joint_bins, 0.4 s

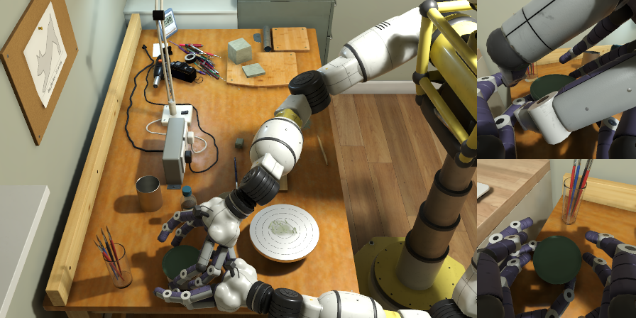R joints 71 -10 -74 56 23 -63 148, 995 220 92, 75 16 -64, 21 -98 0, 135, tips 29 -80 235, 29 80 235, -29 80 235, -29 -80 235. L joints 27 22 -19 83 -99 32 -141, 978 222 61, 76 -64 -14, -64 -77 0, 202, tips 29 132 223, 29 -125 224, -29 -63 235, -29 63 235. Torso joints 591. Camera 944 1108 1387, -11 -70 -71, -99 16 -1

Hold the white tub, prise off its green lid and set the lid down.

128 128 128 128 128 128 128 137 128 140 128 128 117 128 128 122 128 128 139 128 128 128 128 128 128 128 128 255 128 128 128 128 128 128 128 128 128 128 128 128 128
